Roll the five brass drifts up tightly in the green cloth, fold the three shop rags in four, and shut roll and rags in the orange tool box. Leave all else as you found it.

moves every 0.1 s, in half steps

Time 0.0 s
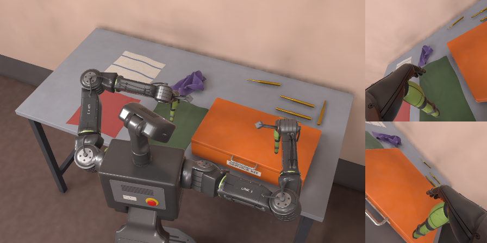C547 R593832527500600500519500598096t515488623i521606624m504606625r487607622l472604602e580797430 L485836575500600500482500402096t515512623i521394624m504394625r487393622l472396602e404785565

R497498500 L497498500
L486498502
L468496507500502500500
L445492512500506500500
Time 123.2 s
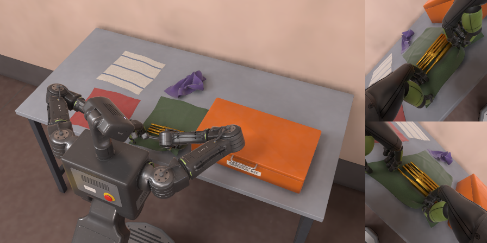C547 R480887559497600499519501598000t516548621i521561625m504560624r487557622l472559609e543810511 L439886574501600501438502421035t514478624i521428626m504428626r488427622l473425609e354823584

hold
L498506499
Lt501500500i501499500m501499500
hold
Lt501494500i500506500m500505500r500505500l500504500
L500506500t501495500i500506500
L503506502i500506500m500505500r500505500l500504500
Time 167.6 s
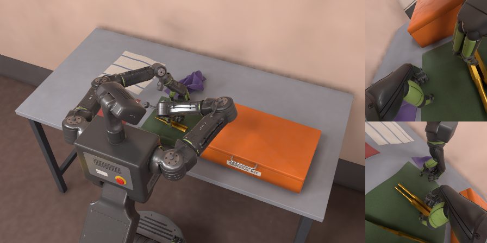C547 R482880595500600500539500592030t515525624i521569625m504569625r487569621l473572610e538805544 L487885634495600495400496506035t515479625i521428625m504428626r488428621l472425609e401830604

R499508494
R499512494 Lm500499500
R500514497
R500514500
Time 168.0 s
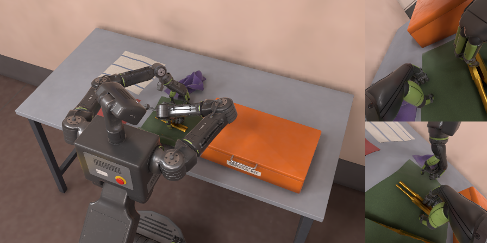C547 R482883595500600500539500592029t515525624i521568625m504569625r487569621l473572610e537807544 L487885634495600495400495506036t515479625i521428625m504428625r488428621l472425609e401830604

R500512503
R500514503
R502516504i500503500
R505516506i500505501m500504502e499504502
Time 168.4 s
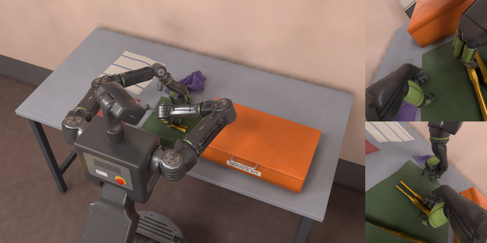C547 R482884596501600501539499592025t515525624i521565624m504565623r488568621l473572610e537808545 L487885634495600495400495506036t515479625i521428625m504428625r488428621l472425609e401831604

R506518509m500506503r500501501 Lm501500500
R508518510i500507502m500507503r500502501
R507518507i500507502m500508504
R505520503m500509504r500504502
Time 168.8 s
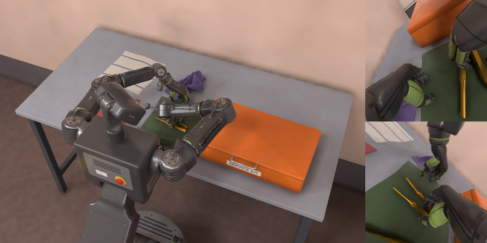C547 R483884599501600502539498592028t515525624i521569626m504566623r488567621l473572610e537808545 L487885634495600495400495506036t515479625i521428625m505428625r488428621l472425609e401831604

R503522500m500509504 Lm499500500
R502526497i500505501m500510505r500505502
Rm500510505
Rm500511505
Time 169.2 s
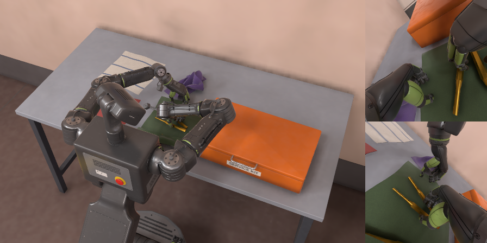C547 R483884599502600502539497592029t515525624i521571626m504566624r488568621l473572610e536808545 L487885634495600495400495506036t515479625i521428625m504428625r488428621l472425609e401831604

Ri501502500m500512505r500506502
Ri500497499m500502500r500501500
Ri500497499r500498499
Ri500497499r500497499
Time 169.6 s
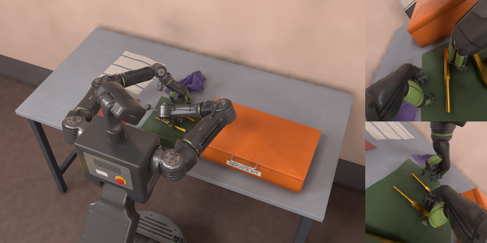C547 R483887599501600501539499592031t515524624i521570626m504571626r488571622l473572610e537809545 L487885634495600495400495506035t515479625i521428625m504429625r488428621l472425609e401831604

Rm499503501
Rm499501501r500497500l500497500
Rt501504499i500497499m500498499r500494500l500494500
Rt501510498i500495499m500496499
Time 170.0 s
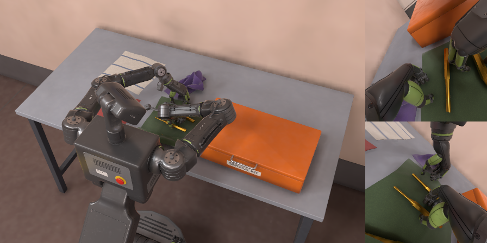C547 R483887599501600501539499592029t515525624i521568625m504571625r488566622l473568610e537809545 L487885634495600495400495506035t515479625i521428625m504428625r488428621l472425609e401831604

Rt501513497i500493499m500495499
Rt501513497m500495499
Rt501506499r500499500l500499500
Rt500497501i500501500m500497500r500498500l500498500 Lm500499501
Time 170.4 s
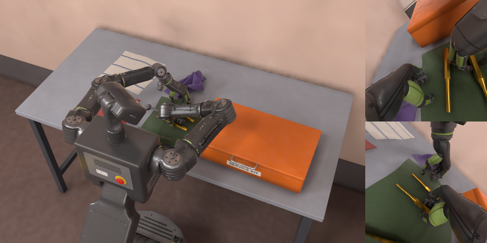C547 R483887599500600501539499592016t516535622i521564624m504568624r488564622l473566610e537809545 L487885634495600495400495506035t515479625i521428625m504428625r488428621l472425609e401830604

hold
R499502494499502502500t500504500i500496500m500497500r500498500l500498500
Rt501513496i499492498m500494499
R497502493500502500500t501514496i499491498
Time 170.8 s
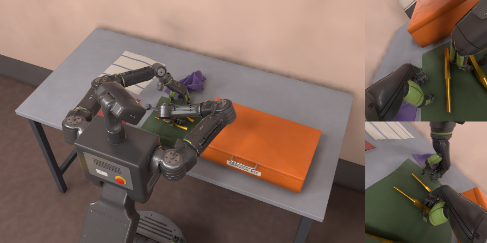C547 R483887599500600501540499592012t516536622i521564625m504564624r488563622l473564610e537809545 L487885634495600495400495506035t515479625i521428625m504429626r488428621l472425609e401830604

R499502492500502500500t501513495i499490497m500494498r500497499l500498500 Lm500498500
R499502492497502500500t501513496m500495499
R499502492497502500500l500498500
R497502493498502499500i500489497
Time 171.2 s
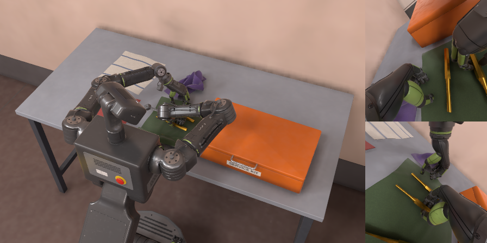C547 R483887598500600501542499591011t516538622i521564625m504563625r487561621l473562610e537809545 L487885634495600495400495506036t515479625i521428625m504428625r488428621l472425609e401830604

R497502493498502499500t501513495i500488497m501495499l500498500
R497502493
Rm501494498
R497502493499500502500
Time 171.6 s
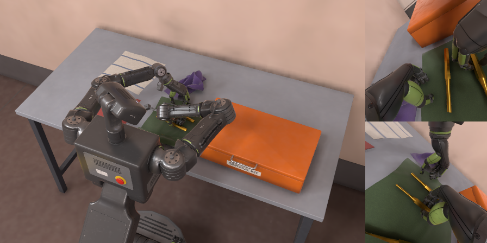C547 R483887598500600501543499590011t517538622i521564625m504563625r487561621l473560610e536809546 L487885634495600495400495506036t515479625i521428625m504428625r488428621l472425609e401830604

hold
hold
hold
hold
R498500496 Lm499499501
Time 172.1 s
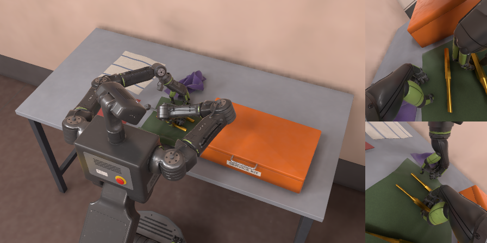C547 R483887598500600501543499590011t517538622i521564625m504563625r487561621l473560610e537810545 L487885634495600495400495506036t515479625i521428625m504428625r488428621l472425609e401830604

R498496496
R498492496
R500490497
R501486498t500515495i499488496m500494498l500499500
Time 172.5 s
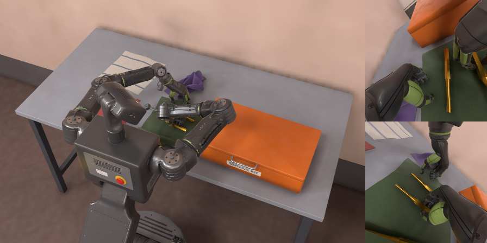C547 R483886597500600500543500590011t517537622i521563625m504562625r488561621l473560610e537809545 L487885634495600495400495506036t515479625i521428625m504428626r488428621l472425609e401830604

R501482498
R500480500 Lm500499500
R498480499
R498478499
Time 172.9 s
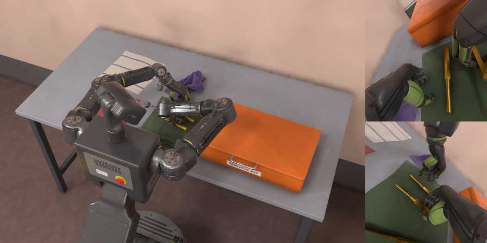C547 R483882597500600500543500590011t516537623i520563625m504562625r488560621l472559610e537807545 L487885634495600495400495506036t515479625i521428625m504428625r488428621l472425609e401830604

R500480497e496482499
R501486498e498488499
Re497496500
hold
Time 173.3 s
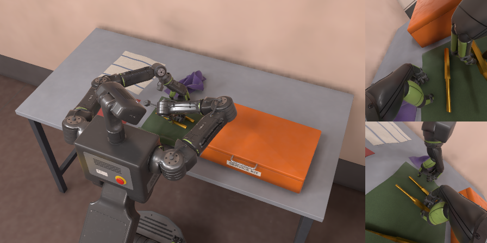C547 R483880597500600500543500590011t516537623i520563625m504562625r488560621l472559610e537805544 L487885634495600495400495506036t515479625i521428625m504428625r488428621l472425609e401830604

Rt501516494i500487497m500494498r500499500l500499500
R497496498 Lm501499501
R496492492500498500500
R495486487498496499500
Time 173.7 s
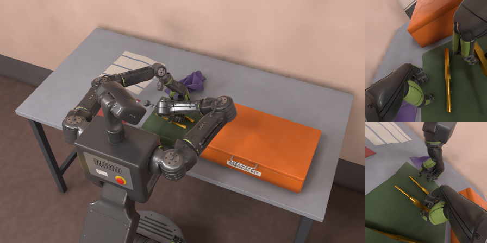C547 R482880596500600500542500591011t516536623i521562626m504562625r487560621l472558610e537805544 L487885634495600495400496506036t515479625i521428625m505428625r488428621l472425609e401830604

R492478480497494500500
R488476475496494502500
R488480472496492502500 Lm499500500
R486484471497492500500
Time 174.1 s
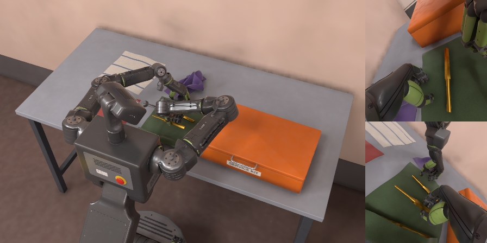C547 R480876591499600497537503593011t516536623i521562626m504562625r487560621l472558610e538802543 L487885634495600495400496506036t515479625i521428625m504428625r488428621l472425609e401830604

R485490470497492500500
R486492468496492502500
R486494468494494501500
R484494467494494501500e501492498
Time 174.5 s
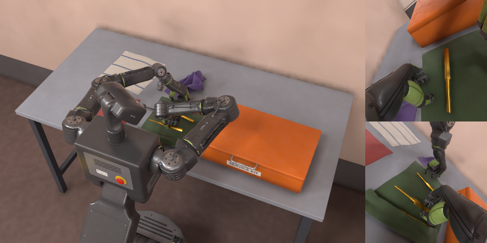C547 R477874585498600494532506595011t516536623i521562626m504562625r487560621l472558610e539801542 L487885634495600495400495506035t515479625i521428625m504428625r488428621l472425609e401830604

R483496466497492500500e497494500
R485496465497492500500e498494499
R485498465497494500500e500496500
R486500468497494500500
